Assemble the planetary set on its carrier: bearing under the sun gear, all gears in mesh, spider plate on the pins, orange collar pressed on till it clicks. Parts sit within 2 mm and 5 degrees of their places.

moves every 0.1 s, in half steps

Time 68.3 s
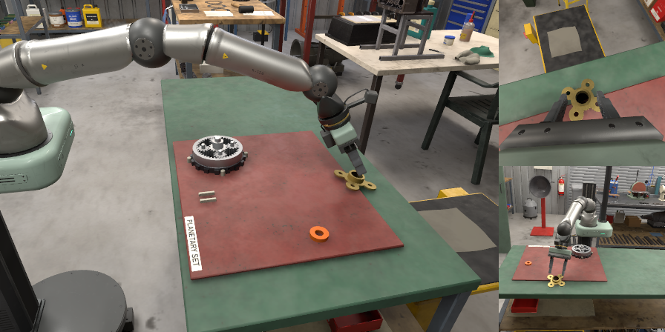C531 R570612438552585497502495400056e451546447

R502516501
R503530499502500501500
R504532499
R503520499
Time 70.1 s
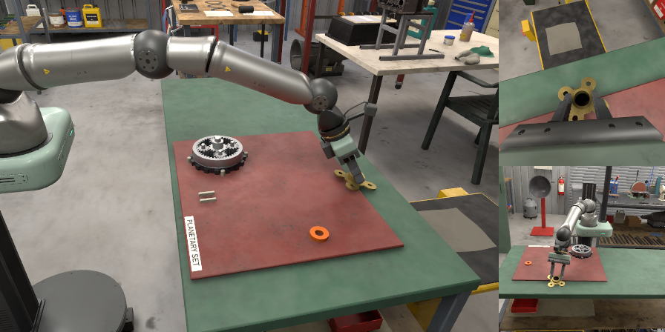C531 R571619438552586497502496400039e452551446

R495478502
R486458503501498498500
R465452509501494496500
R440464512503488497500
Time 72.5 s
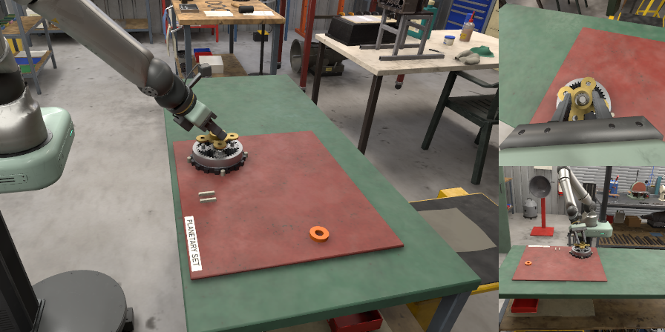C531 R485603458553574542562500421039e395498402

R500502500
hold
hold
hold
R501502498501498498500
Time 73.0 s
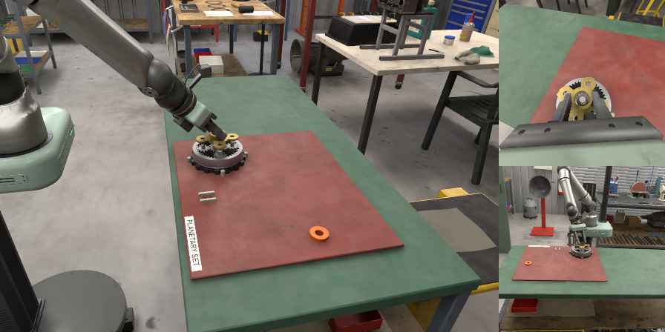C531 R485603458553574542562500421039e395499402

R501506498
R501508498
R500508500
R498510499
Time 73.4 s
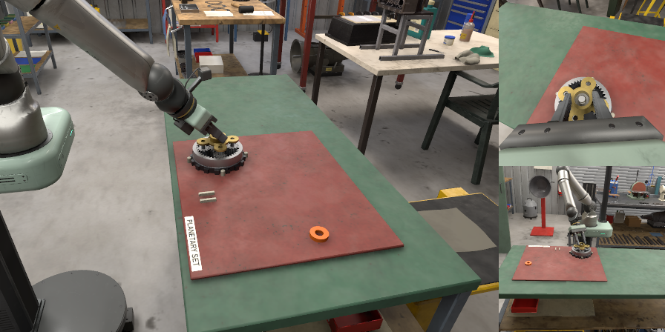C531 R485605458553574542562500422039e396500400

R498512499
R500512500
R500514500
R500510500
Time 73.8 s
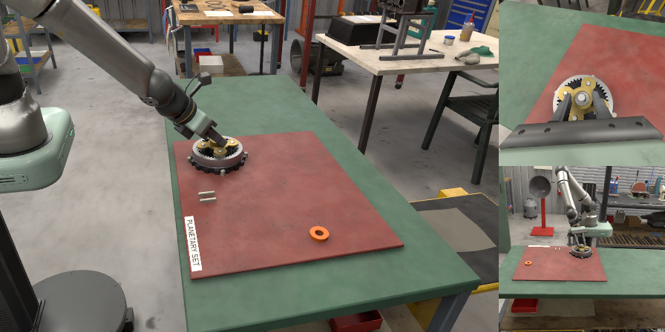C531 R485608458553574542562500422039e398502399

R500506500
hold
hold
R500500500500500500510
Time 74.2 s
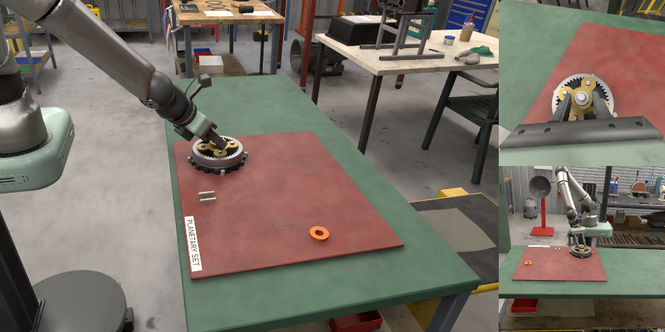C531 R485609458553574542562500422039e399503399

R500500500500500500507
R500496500
R501476498
R505456493499502502500
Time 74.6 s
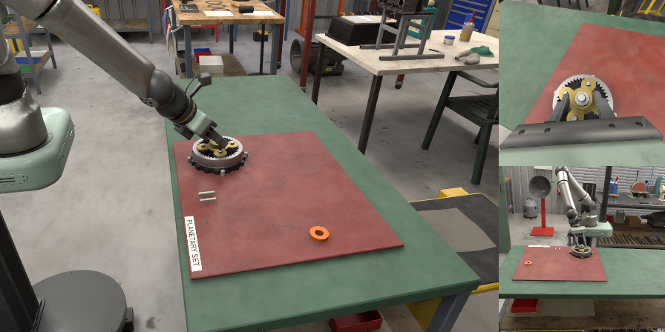C531 R485607458553574542562500422046e397501400

R521448471499510504500
R542452449497520508508
R557476429498526510500
R565502421498528512500
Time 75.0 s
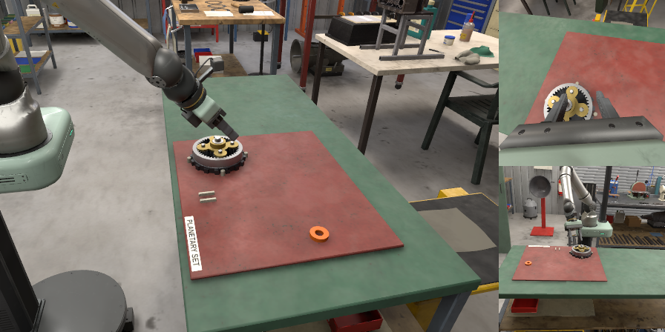C531 R493598448554577534551502414054e395495407

R567516416498532512500
R566516418498532512500
R565516415498532512500
R565516413495532513500
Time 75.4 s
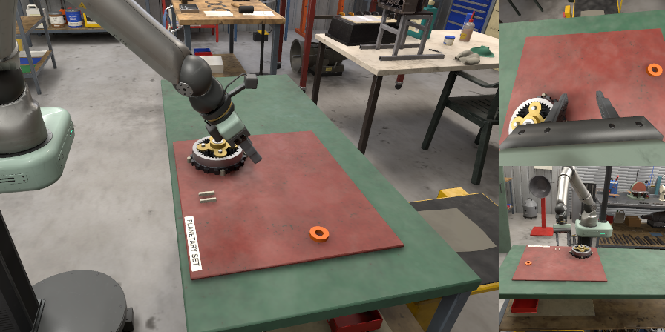C531 R508601429553583520529505405054e406497414

R565516415495532513500
R565516415496532511500
R565518415496532511500
R564518417496532511500
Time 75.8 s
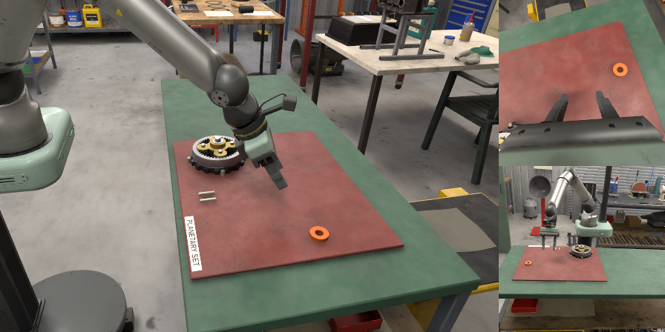C531 R523604410548588506505504400054e420505420

R564518417497532514500
R562518416498532512500
R557520425497528509500
R548522437497524509500
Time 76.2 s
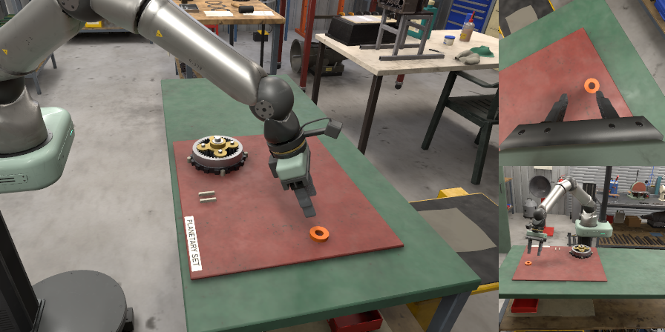C531 R537608393539592495482502402054e434520422

R531526460498516506500
R512528483497506501500
R503520492498502499500
R501514498
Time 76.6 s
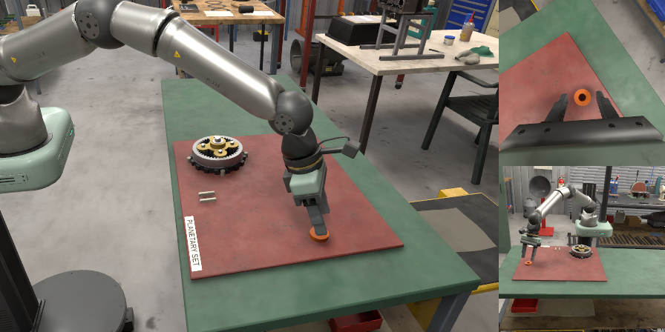C531 R541613387536593491475500403054e439530421

R500508500
R500504500
hold
hold
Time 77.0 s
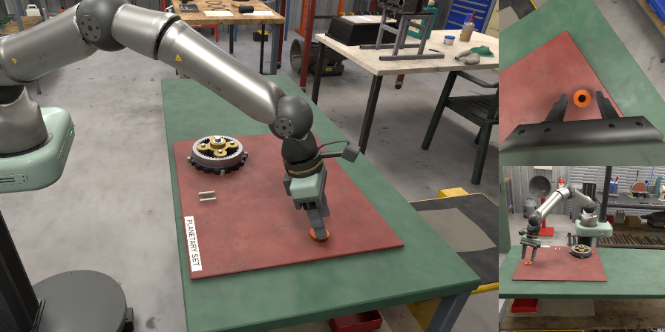C531 R541615387536593491474500403054e439530421

hold
R500512500
R499524502
R499526502499502502500
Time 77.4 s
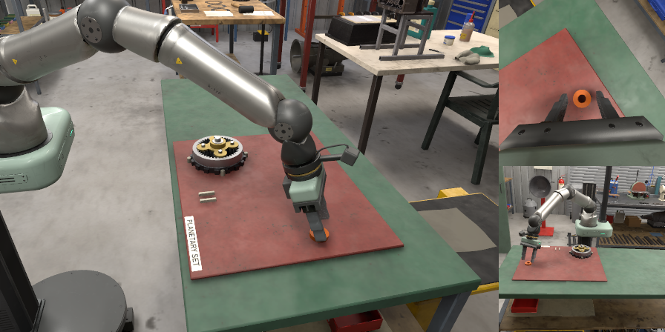C531 R541617387536593491474500403054e440531421

R500520500
R500514500500500500500
R500508500
hold
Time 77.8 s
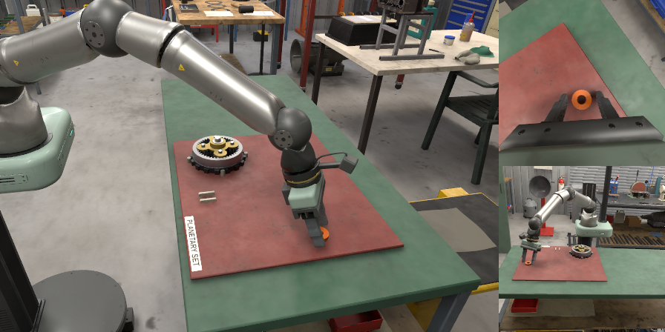C531 R541620387536593490474500404054e441533421

hold
R500500500500500500460
R500500500500500500460
R500500500500500500463
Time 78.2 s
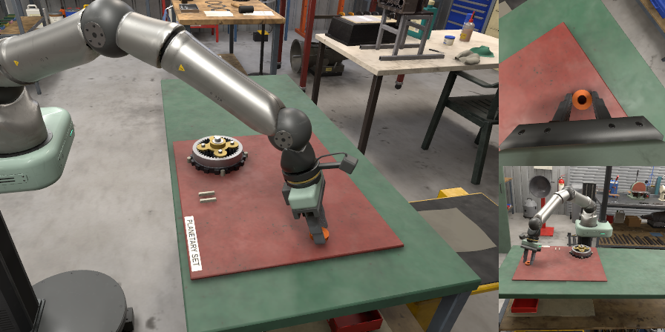C531 R541621387536593490474500404037e441533421

hold
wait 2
R497478503
R491456512500498500500
R472454537500496500500
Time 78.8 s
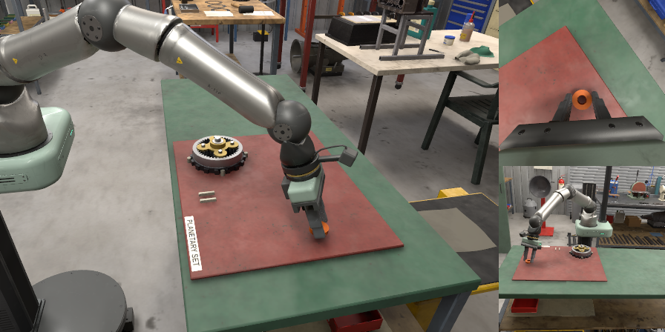C531 R540616388536593490474500403037e439529422

R454466562500494500500
R443472575500492500500
R439478580499492502500
R437484579499492502500
